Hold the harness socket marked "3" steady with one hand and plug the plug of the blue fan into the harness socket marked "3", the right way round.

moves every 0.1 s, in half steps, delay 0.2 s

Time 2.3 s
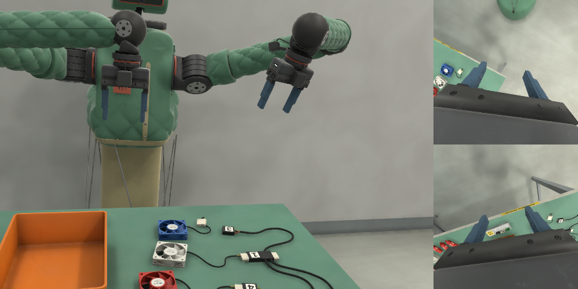C517 R451566488500600493599501512079e325525507 L544554507472594516584516552079e605504619

R552522466494504500493 L476534441517474520494
R552520469494504500500 L476532441514474520500e483534431
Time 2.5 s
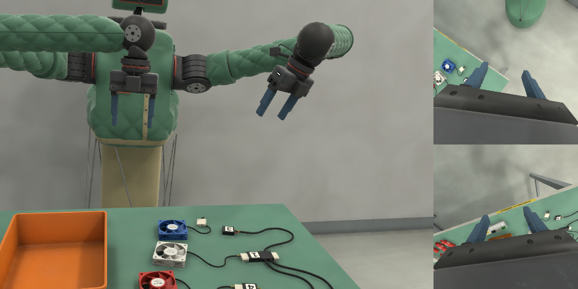C517 R456568485500600492599501511073e331525505 L542557502465592518579518559073e605508612

R553522470493504498494 L475532440514474520493e486550431
R552524469493504498500 L475534440514472520500
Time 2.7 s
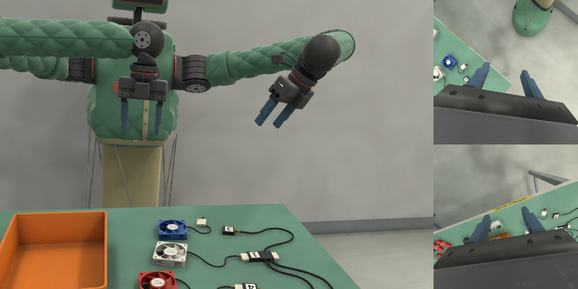C517 R463571480500599489600501509066e337526503 L539562493455587521569520570067e603510605

R552526466492504499494 L475536440514472520494
R552524469493504498500 L476534441514474520500e481550438
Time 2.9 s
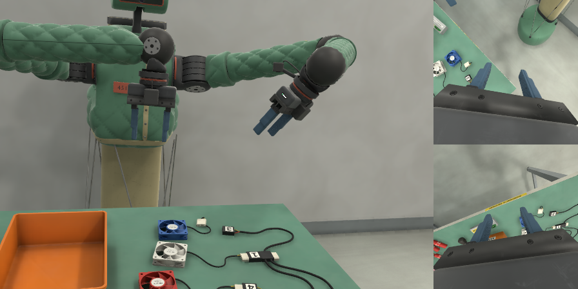C517 R468573477500599488600501508060e342527502 L537565488449583521563520575060e602514599

R552526469493504498494e564514492 L476536439515474521494e484574435
R551530467493504498500 L476540439515474521500e485588439
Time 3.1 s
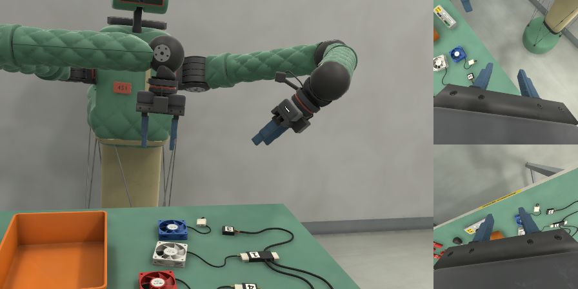C517 R474577473500599485600501506054e349528501 L535569482440578520553520582054e600518594

R552530469493504498497 L476540439514474520497e483590443
R551532470494504500500 L476540439516472518500e479594442
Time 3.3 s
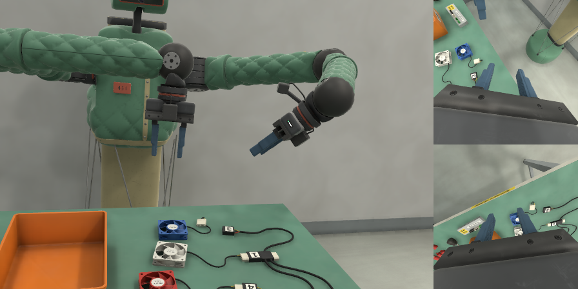C517 R481581468500598482600501504048e355529500 L532575473431570518541517590048e599525588

R549530468494504500500 L478542440516472518500e476594444
R552532469493504498500 L478544437514474520500e471596448
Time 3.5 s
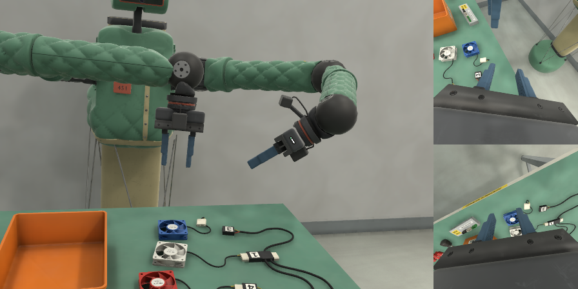C517 R487585465500598480600501503045e361530499 L530580466424564515530514594045e598534584

R554534467493502498500 L478544437514474520500
R546532471494502500500 L479542442513476518500
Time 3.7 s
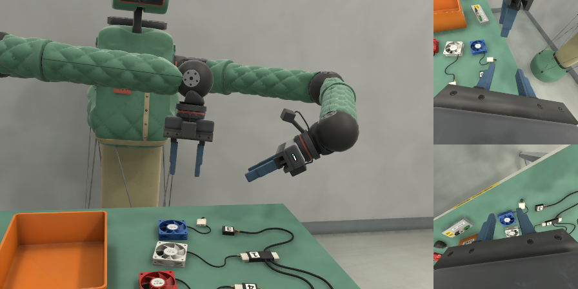C517 R493588461499598479600501501045e367532499 L528585459419558511520510598045e597543579

R536526477494504500500 L484532453510480515500e469592464
R525518486 L487522469509484511500e472592471
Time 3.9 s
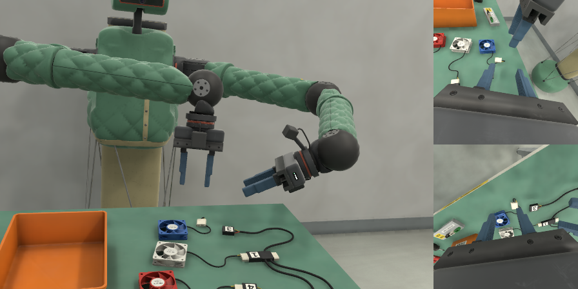C517 R498592458500597477600501501045e374534499 L526589453415552507512507599045e594551575

R516510491496500498500 L493518482505490506500e476558475
R507504496 L494502490501494504500e480534480
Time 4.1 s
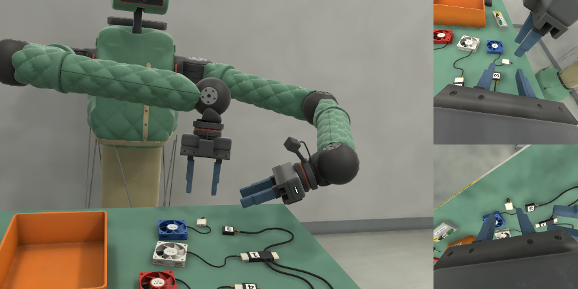C517 R503596455499597475600501499045e379536499 L524594447411546502503502600045e592559572

R502500499 L493500495e480534480
hold
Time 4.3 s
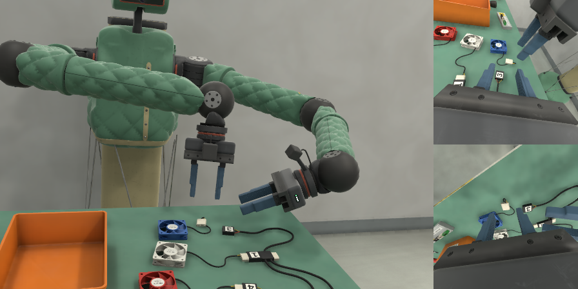C517 R504597454499597474600500499045e381536499 L524595445410544500500500600045e591565572

R498498501 L497498503
hold
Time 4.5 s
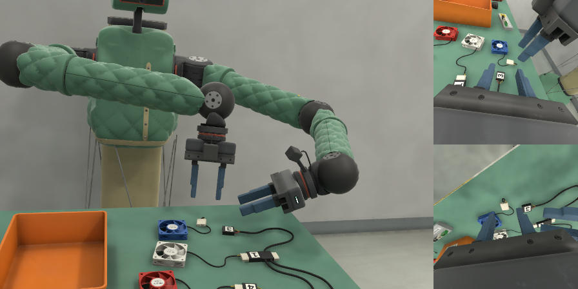C517 R505597454500597474600500499045e382537499 L524595444410544499499500600045e590567571

hold
hold
hold
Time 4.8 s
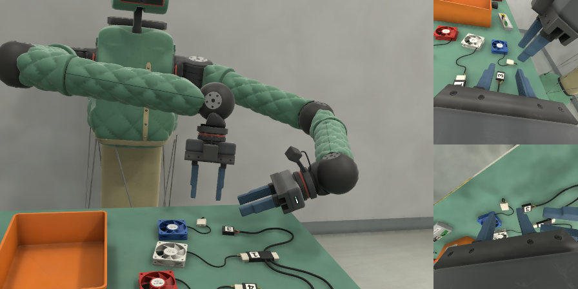C517 R505597453500597474600500499045e382537499 L523596445410544499499500600045e590568571

hold
R497494503 L497494503
R495492504 L495492504
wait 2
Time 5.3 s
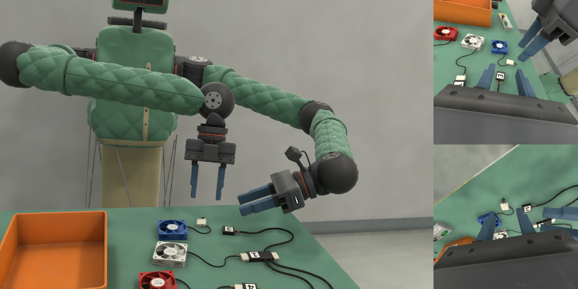C517 R505597454500597474600500499045e382537499 L523595445410544499499500600045e590568571

hold
R497508497500502497497 L489506499500500500497e480526480
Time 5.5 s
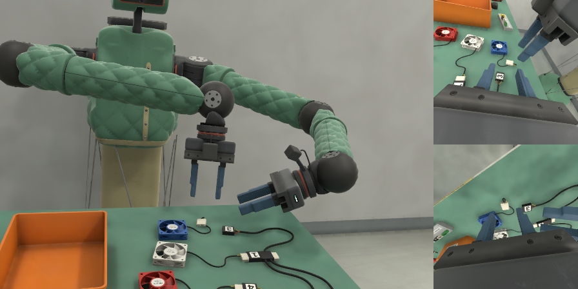C517 R504597454500597474600500499045e381537499 L523595445410544499499500600045e591568572

R493518492502502493494 L480516496500498500500e476542478
R492526491502500493500 L478526495e476540478
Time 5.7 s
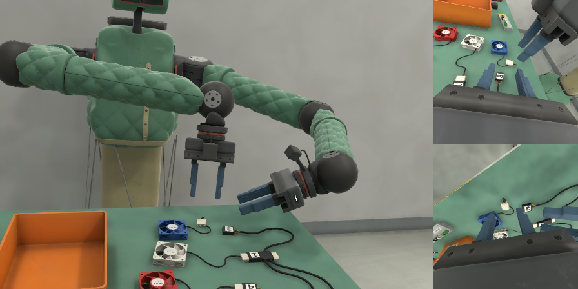C517 R505597454500597474600500499045e381537499 L523595445410544499499500600045e591568572

R493528492501500492492 L482530497500498500496
R496532495 L486534499
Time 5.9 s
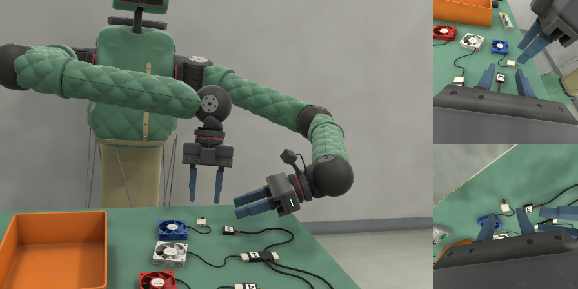C517 R504600452502597475600497498039e380539499 L521598444410544499499500600042e589571571

R497534497500500497497 L492532499
R500530500 L494526500
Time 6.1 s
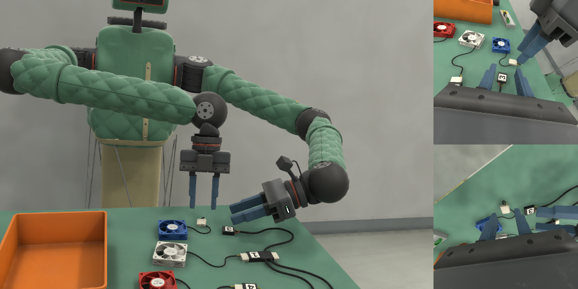C517 R504603451505597475600494498036e379541498 L519602443410544498498500600040e589574571

R498520501 L496520501499500498500
R497510503 L497512503
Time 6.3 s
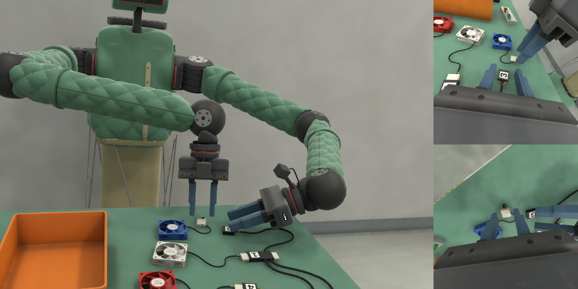C517 R504608451505597475600494498033e378544498 L519606443410544498498500600040e588576570

R497504503 L497504503500500500497
R497500503 L497500503500500500497
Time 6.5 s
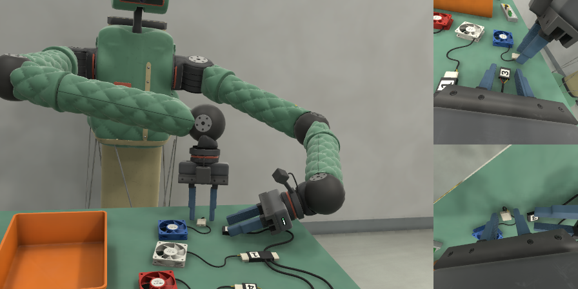C517 R504610451505597475600494498033e378545498 L518608443410544498498500600040e588577570

hold
R498498501 L498496501
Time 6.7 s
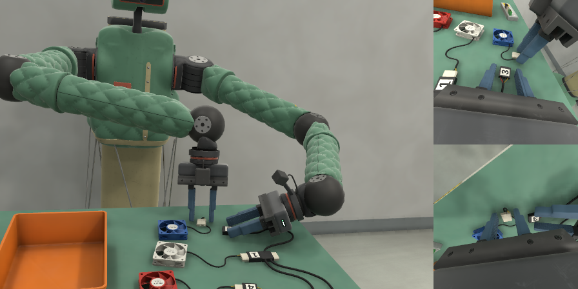C517 R504610451505597475600494498033e378545498 L518609443410544498498500600040e588578570

R498498501499500498467 L498496501500500500463
hold
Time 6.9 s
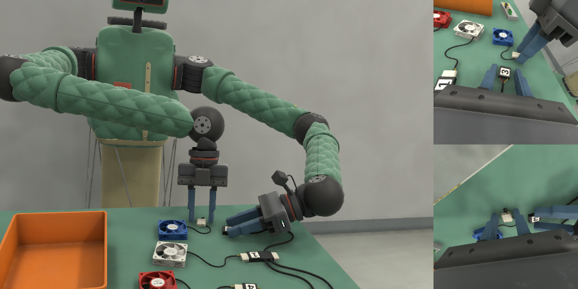C517 R504611451505597475600494498033e378546498 L518609443410544498498500600037e588578570

hold
hold
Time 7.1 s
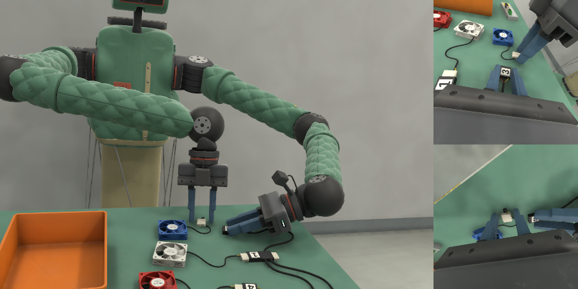C517 R504611451506597475600493498033e378546498 L518609443410544498498500600023e588578570

hold
hold
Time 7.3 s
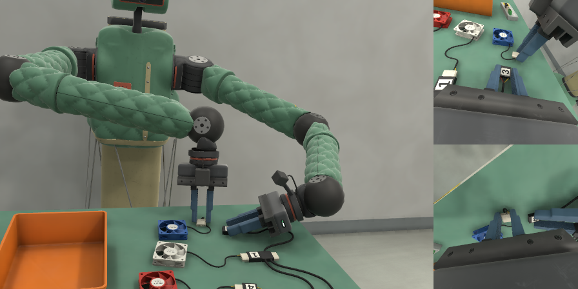C517 R504611451506597475600493498020e378546498 L518609443410544498498500600023e588578570

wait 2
R494488502500490500500 L494486502500504500500
R493480504500480503500 L491480502500510500500
R488480505497472503500 L487478503500516500500
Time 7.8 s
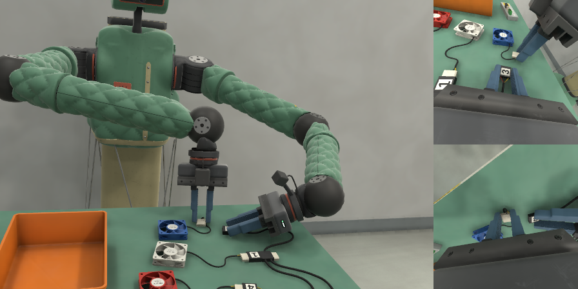C517 R504611451506597475600493498020e378546498 L518609443410544498498500600023e588578570

R488484505497466503500 L487484503500518500500
R487488503497464503500 L484488503500520500500
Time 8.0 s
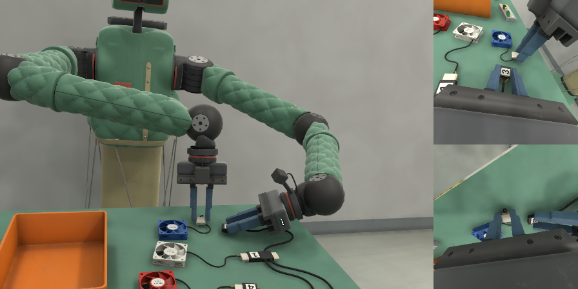C517 R503609451507597475600494505020e377545498 L518607443410544501502500600023e586577569

R488490505498462504500 L487490503502520499500
R488492505497462505500 L487490503500520497500
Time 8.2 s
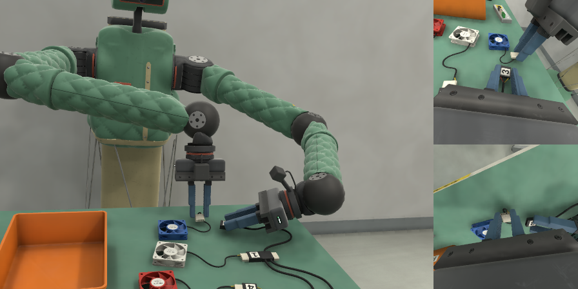C517 R502608452509596475598495518020e374544498 L516606443410544507508500600023e584577566

R489492502495462504500 L485490505499520498500e454494452
R489494502497464503500 L483494504500520500500
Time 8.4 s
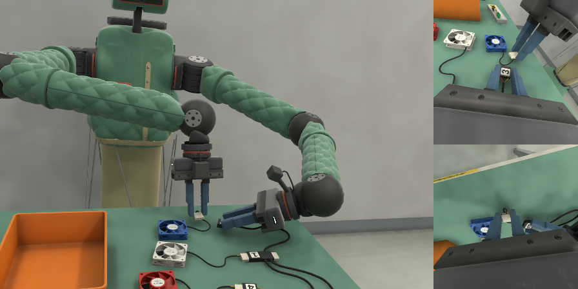C517 R501607452511596476595497532020e372544498 L515605444411544514516500599023e581576562

R489494502497464503500 L483496504500518500500
R490496501497462503500 L483496504500518500500
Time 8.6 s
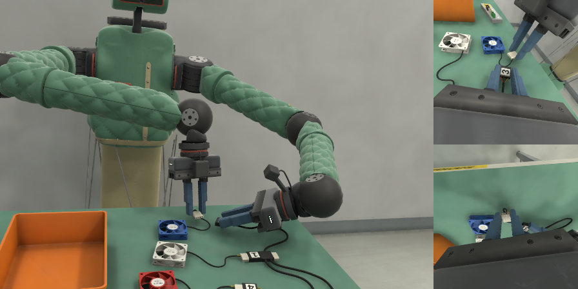C517 R500607452512596476591499542020e370544498 L514605444412544519521500598023e578575559

R490496501497464503500 L485494505500520500500
R493496501497464503500 L481496506502520499500
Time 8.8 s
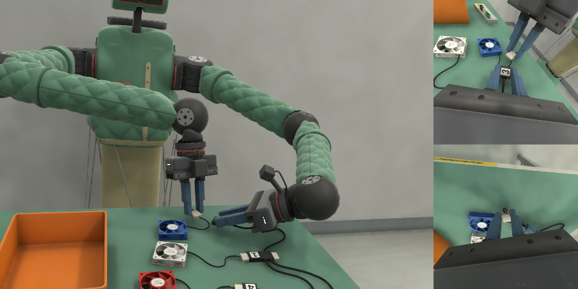C517 R499606452515596477584500554020e368544498 L513604444414544526529500596023e575575556

R494496500495464504500 L481496506502520499500
R496496498497470503500 L484496506500516500500
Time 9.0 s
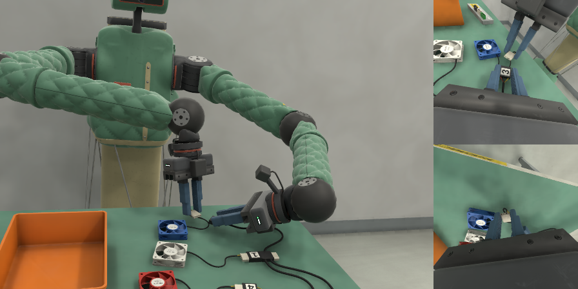C517 R498606452517596478573503568020e366544498 L511604444416544533537500593023e571574553

R499496498497476503500 L484496506500512500500
R499496498498484501500 L487498506500508500500
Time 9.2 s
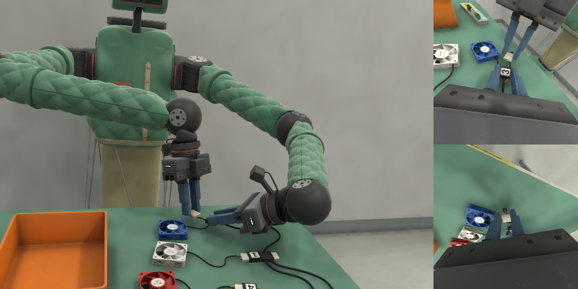C517 R498606452519596479563505578020e365545498 L509604445419544540544499590023e568574550

R500496500498490501500 L490496506499506498500
R499496498500494500500 L494496505
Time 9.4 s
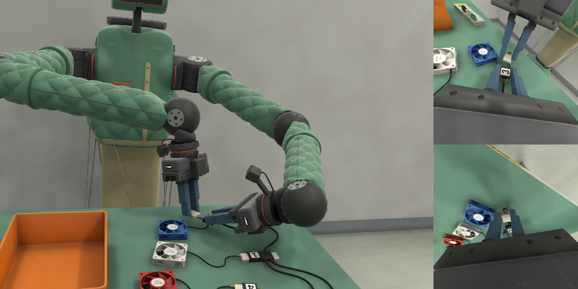C517 R498606451520596480555506583020e365545497 L508604445421544543548499588023e566574548

hold
R498496501500500500500 L497498503
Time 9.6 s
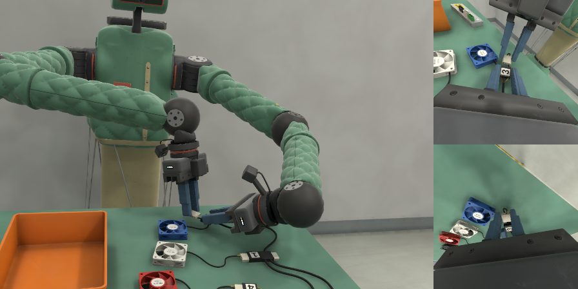C517 R498606451520596480552507585020e365545497 L507604445422544545550499587023e565574548

hold
L497496503
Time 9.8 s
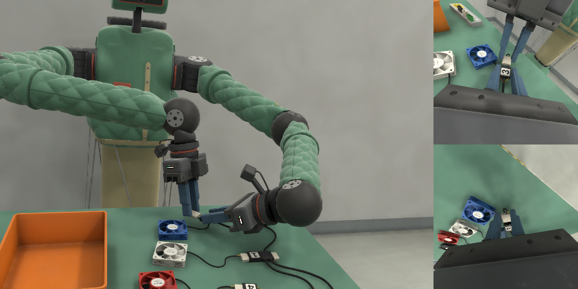C517 R498606451521596481551506586020e365545497 L506604445423544545550499586023e565574547

hold
hold
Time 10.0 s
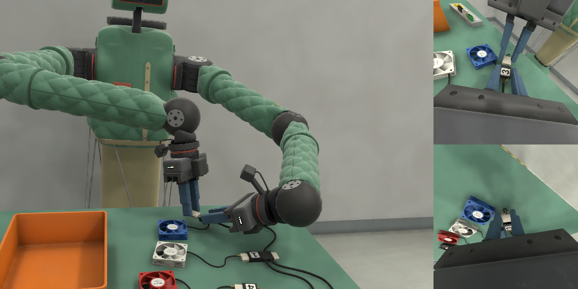C517 R498606451520596481551507586020e365545498 L506604445423544545550499587023e565574547

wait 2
R502496499
R505496496502498499500
hold
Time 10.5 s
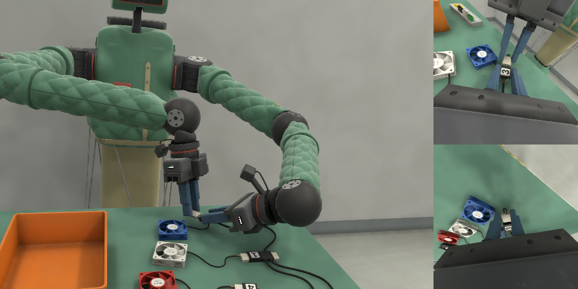C517 R498606451520596481551507586020e365545498 L506604445423544545550499587023e565574547

R502498499
R502496499
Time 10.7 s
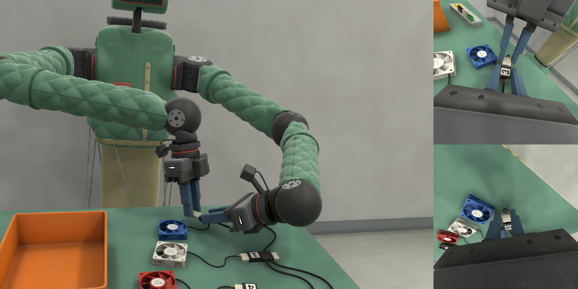C517 R498606450521596481551506586020e366545497 L506604445423544545550499587023e565574547

hold
R500496500499500498500
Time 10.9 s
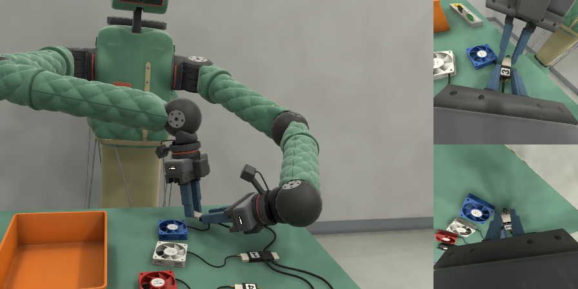C517 R499606450521596482550506586020e366546497 L506604445423544545550499587023e565574547

R502496499
R503496500 L495496504
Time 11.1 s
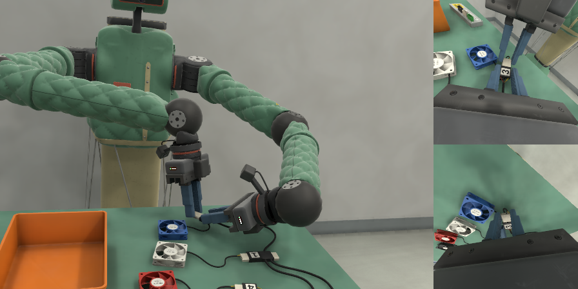C517 R499606450521596482550506586020e366546497 L506604445423544545550499587023e565574547

R503496500499500498500 L494496505
R503496500
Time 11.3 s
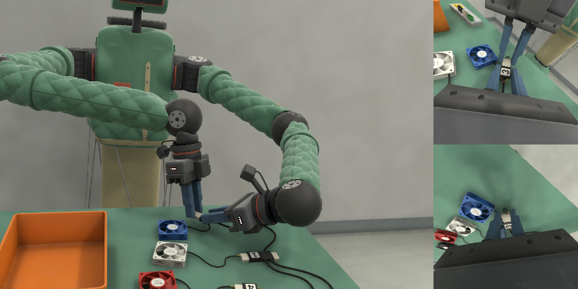C517 R500606449521596481550506586020e367546497 L506604445423544545550499587023e565574547

R503496497 L491496505
R504498499499500496500
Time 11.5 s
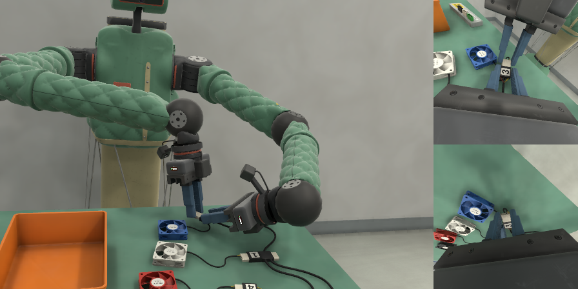C517 R500606449521596481550506586020e367546497 L506604446423545545550499587023e565574548

R504498499 L490498506501502502500
hold
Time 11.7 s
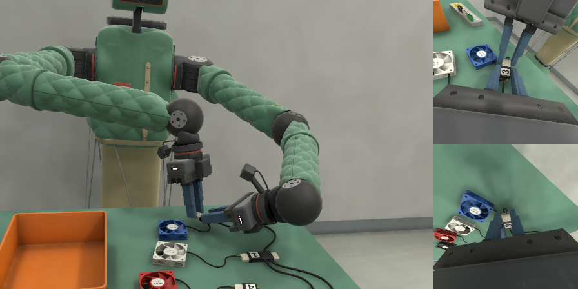C517 R500606449521596481550506586020e367546497 L506604446423545545550499587023e565574548

hold
hold
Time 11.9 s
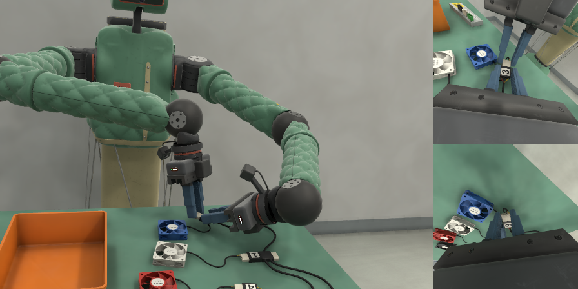C517 R501606449523596481550505586020e367546497 L506604446423545545550499587023e565574548

R500496500 L495496504
R498496501499500498510 L498496501
R497496503499500498507
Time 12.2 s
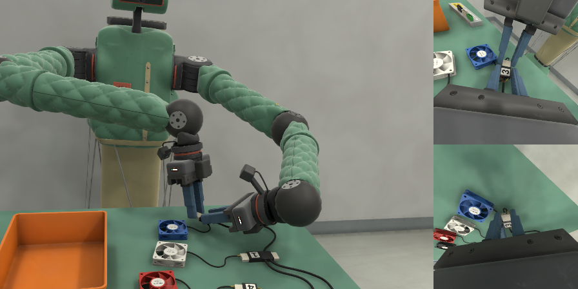C517 R501606449522596481550505586020e367546497 L506604446423545545550499586023e565574547

hold
hold
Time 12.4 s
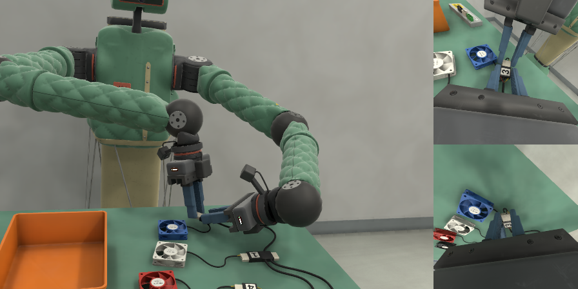C517 R501606449523595481550505586020e367546497 L506604446423544546551499586023e564574547

R497496503
R488498508504500499500
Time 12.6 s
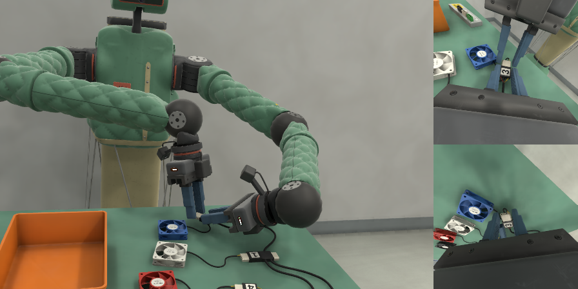C517 R501606449523595480550506586027e366546497 L506604445423544546551499586023e564574547

R481500511507500496500
R479498513506500495500
